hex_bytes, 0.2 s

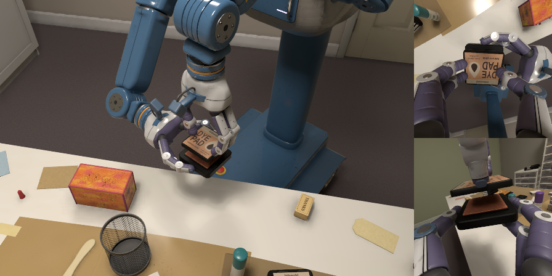R 1 540 480, 76 0 -65, -64 13 -76, 59, tips 0 -42 145, 12 48 147, -12 20 144. L 2 479 469, 0 100 -1, -76 0 65, 47, tips 0 31 145, 12 -34 147, -12 -34 147. Camera 684, 1 72 70, 100 -1 0

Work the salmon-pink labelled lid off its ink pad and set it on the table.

800800800800800800A5E8007F38008007F47F38008008008078047E2800800800BE3800800800800800800800800800
